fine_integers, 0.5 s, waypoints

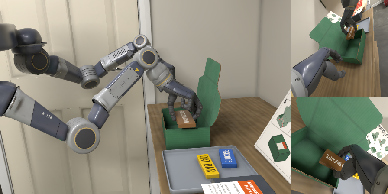R 628 12 925, 4 0 -100, 100 -4 4, 50, tips 15 13 124, 23 77 125, 6 77 125, -10 43 56, -22 42 51. L 593 265 962, 11 -14 -98, -60 78 -18, 34, tips 15 -22 124, 24 -72 125, 7 -71 125, -10 -40 67, -21 -39 59. Base. Camera 472 -860 1247, 3 96 -27, 100 -5 -6
62783,1186,92537,22454,21560,368,4965,1452,1267,12392,2332,7715,12520,590,7750,12524,-980,4282,5612,-2174,4163,5107,59342,26475,96170,-9928,29077,-2625,3424,1515,-2228,12436,2381,-7175,12513,657,-7130,12496,-987,-4035,6659,-2097,-3882,5928,0,0,0

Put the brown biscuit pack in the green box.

64289,8760,92488,22366,21701,416,3501,1574,2671,12233,2273,6973,12423,652,7006,12307,-990,4313,5604,-2121,4118,5137,59360,26418,96169,-9926,29063,-2655,3390,1447,-2214,12437,2376,-7195,12510,655,-7217,12500,-999,-4045,6740,-2076,-3933,5923,-1,4,3
